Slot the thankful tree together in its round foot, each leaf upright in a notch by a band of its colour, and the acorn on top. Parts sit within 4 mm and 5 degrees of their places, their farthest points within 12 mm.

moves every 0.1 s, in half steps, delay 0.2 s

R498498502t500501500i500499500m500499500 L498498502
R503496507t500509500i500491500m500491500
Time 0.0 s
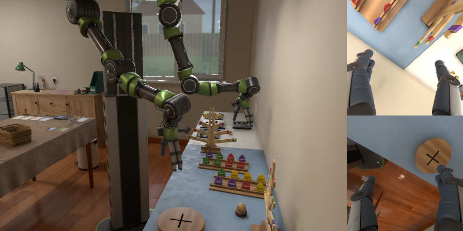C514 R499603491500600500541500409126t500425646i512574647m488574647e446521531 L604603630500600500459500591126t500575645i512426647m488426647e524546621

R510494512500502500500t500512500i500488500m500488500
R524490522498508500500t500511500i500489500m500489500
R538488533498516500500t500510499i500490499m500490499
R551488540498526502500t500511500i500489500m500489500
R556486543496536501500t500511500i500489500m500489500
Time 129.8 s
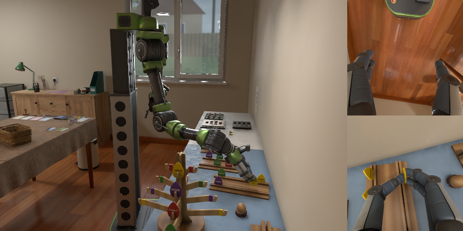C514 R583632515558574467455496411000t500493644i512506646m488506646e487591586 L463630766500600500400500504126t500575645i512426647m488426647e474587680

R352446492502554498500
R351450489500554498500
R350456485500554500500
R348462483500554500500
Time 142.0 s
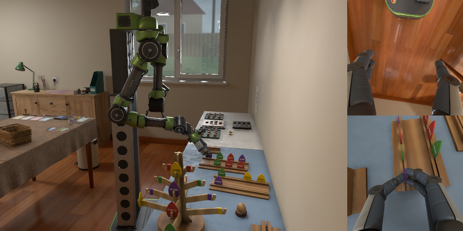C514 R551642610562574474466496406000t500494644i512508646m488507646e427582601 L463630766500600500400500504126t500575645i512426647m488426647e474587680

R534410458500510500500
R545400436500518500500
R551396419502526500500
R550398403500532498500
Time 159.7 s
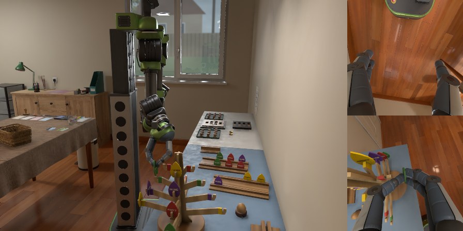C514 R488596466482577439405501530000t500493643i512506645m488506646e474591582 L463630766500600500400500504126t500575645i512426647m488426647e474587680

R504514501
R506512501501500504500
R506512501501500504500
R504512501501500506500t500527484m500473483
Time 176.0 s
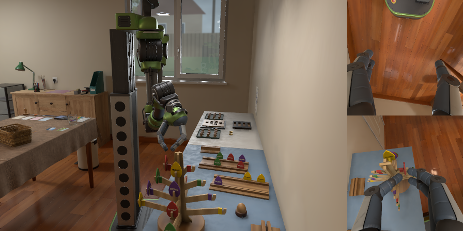C514 R501581473480575437403496525011t500485645i512514646m488514646e478590580 L463630766500600500400500504126t500575645i512426647m488426647e474587680

R575472595488456546500
R573480594484448554500
R571486594484444556500
R568494591481442557500
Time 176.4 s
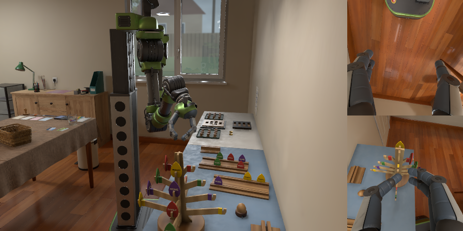C514 R514576489479564426404472502013t500484645i512514646m488514646e480592587 L463630766500600500400500504126t500575645i512426647m488426647e474587680

R566498590481440557500
R564502590482440555500
R562504592480438555500
R560508591480438553500
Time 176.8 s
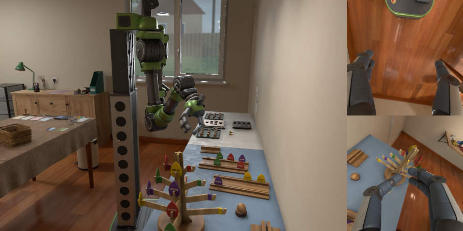C514 R523575501486552416418447481013t500484645i512514646m488514646e478593597 L463630766500600500400500504126t500575645i512426647m488426647e474587680

R558512591480436553500
R556516590479436551500
R554518590479436551500
R550520591479436551500
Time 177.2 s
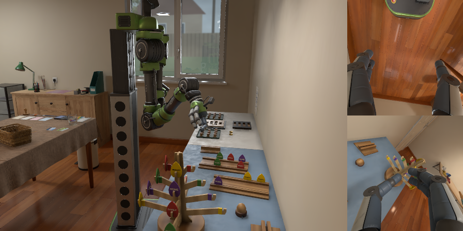C514 R532576514502540408446424465013t500484645i512514646m488514646e472594605 L463630766500600500400500504126t500575645i512426647m488426647e474587680

R548522590479436551500
R544524590477436550500
R542526589477436550500
R540528589475436548500
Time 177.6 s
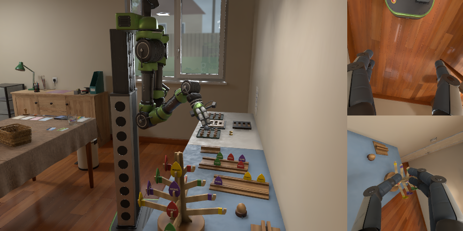C514 R542580530527532409486408464013t500484645i512514646m488514646e463593610 L463630766500600500400500504126t500575645i512426647m488426647e474587680

R538528588475434548500
R536530588475434548500
R534532587475434548500
R533534589473434547500
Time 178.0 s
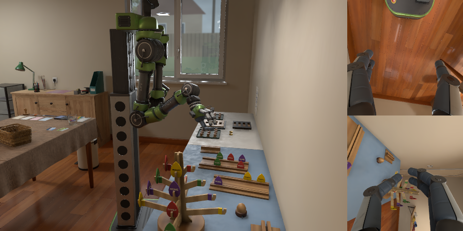C514 R547584542547529417516404476013t500484645i512514646m488514646e454592612 L463630766500600500400500504126t500575645i512426647m488426647e474587680

R531536589473434547500
R530536588473434547500
R528536586473436547500
R528536588471436547500
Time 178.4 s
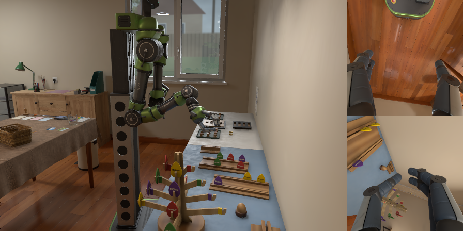C514 R553590558568534434547412504013t500484645i512514646m488514646e447591609 L463630766500600500400500504126t500575645i512426647m488426647e474587680

R526538588469436546500
R526540588469436546500
R524542587469436546500
R524544585467436546500
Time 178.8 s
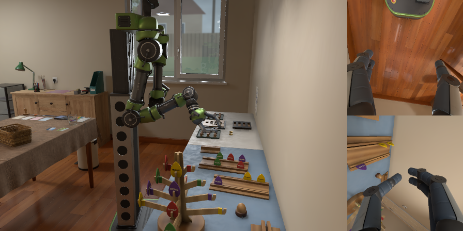C514 R557595570577541451560427532013t500484645i512514646m488514646e445590605 L463630766500600500400500504126t500575645i512426647m488426647e474587680

R524546585467436546500
R522548585465438546500
R521552582465438546500
R519558582463438545500
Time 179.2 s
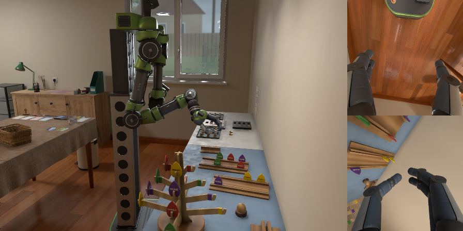C514 R561604586578555471558453567013t500484645i512514646m488514646e447591601 L463630766500600500400500504126t500575645i512426647m488426647e474587680

R519564580461440545500
R518576576462444541500
R515588571465448537500
R512598556473460529500
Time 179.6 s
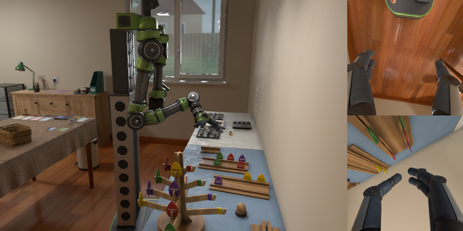C514 R564613597572567481543478587013t500484645i512514646m488514646e451592598 L463630766500600500400500504126t500575645i512426647m488426647e474587680

R507598541481472520500
R503586523489484512500
R502568511
R501544504
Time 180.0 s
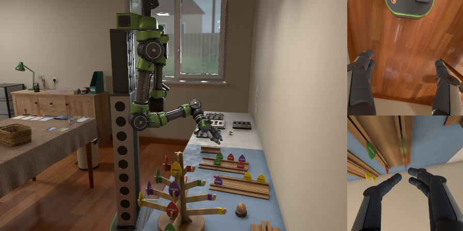C514 R566629605566574484528496596013t500484645i512514646m488514646e454592597 L463630766500600500400500504126t500575645i512426647m488426647e474587680

R500526502
hold
R498506500
hold
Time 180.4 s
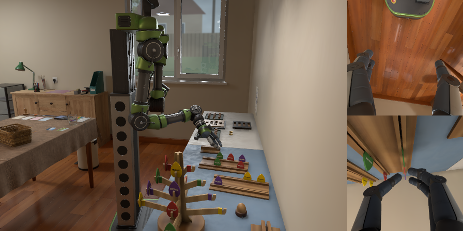C514 R566634605565574485527496596013t500484645i512514646m488514646e454592597 L463630766500600500400500504126t500575645i512426647m488426647e474587680

R498502500
hold
hold
hold
hold
